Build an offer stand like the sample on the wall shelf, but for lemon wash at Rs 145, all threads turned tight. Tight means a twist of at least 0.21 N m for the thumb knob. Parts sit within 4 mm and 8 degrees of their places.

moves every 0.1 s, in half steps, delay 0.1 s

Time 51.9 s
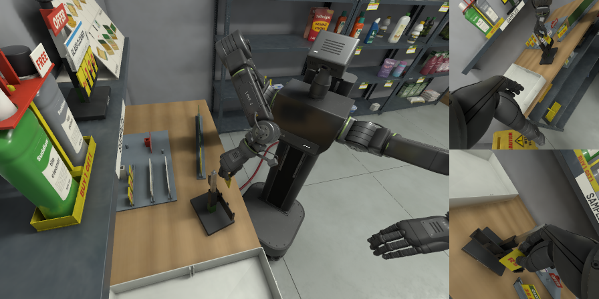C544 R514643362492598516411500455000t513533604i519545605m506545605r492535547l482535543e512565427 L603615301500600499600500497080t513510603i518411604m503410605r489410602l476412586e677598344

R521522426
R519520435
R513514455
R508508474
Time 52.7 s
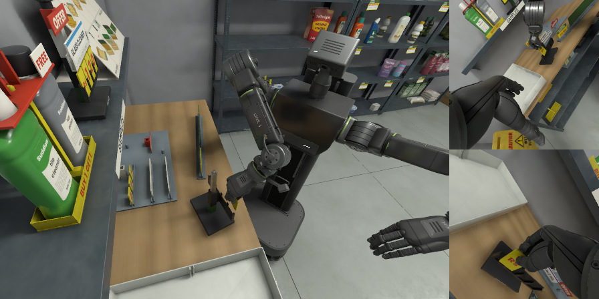C544 R518647347492599515411500455000t513533604i519545605m506545605r492535547l482535543e516571416 L603615302500600499600500497080t513510603i518411604m503410605r489410602l476412586e677598345

hold
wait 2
R498498504
R496498505
hold
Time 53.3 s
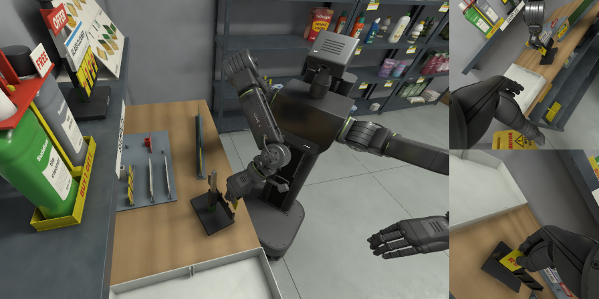C544 R518647347492599515411500455000t513533604i520545606m506545605r492536547l482535543e516571416 L603615301500600499600500497080t513510603i518411604m503410605r489410602l476412586e677598344

hold
hold
R500498503496496508500
R497498500494494515500
R493498498494494515500
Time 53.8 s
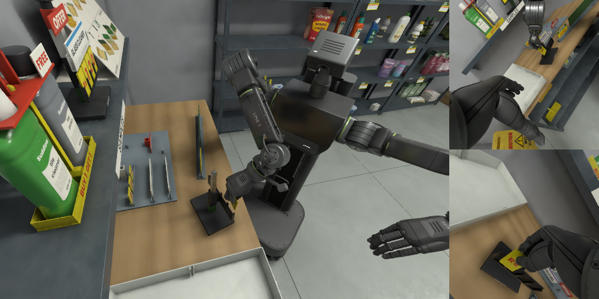C544 R517647347490599514411498454000t513533604i520545606m506545605r492536547l482535543e517571416 L603615301500600499600500497080t513510603i518411604m503410605r489410602l476412586e677598344

R488498497
R489500498
R493500498
R499500496
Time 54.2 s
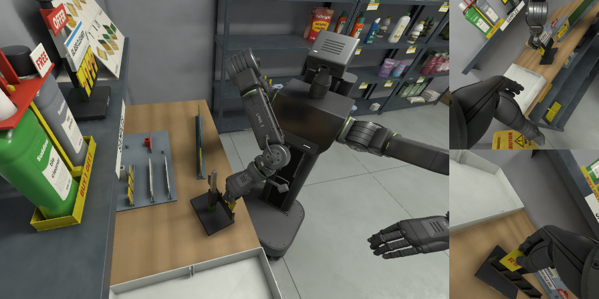C544 R516647346485598512412492452000t513533604i520545606m506545605r492536547l482535543e518571416 L603615301500600499600500497080t513510603i518411604m503410605r489410602l476412586e677598344

R504498495500498500500
R504498495498492501500
R503500498497486500500
R498504504492488496500
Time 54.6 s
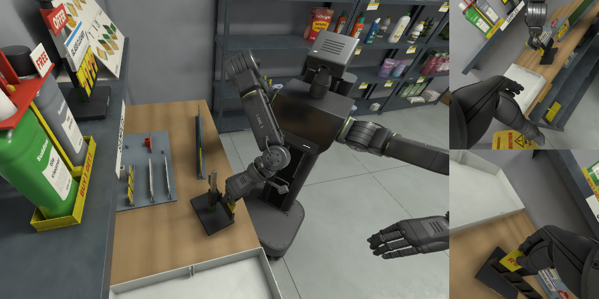C544 R516647345484598511414492450000t513533604i520545606m506545605r492536547l482535543e518571416 L603615301500600499600500497080t513510603i518411604m503410605r489410602l476412586e677598344

R496508511487492493500
R493512518482498489500e457510523
R493518520480502487500e444520522
R493526518483504488500e443532514
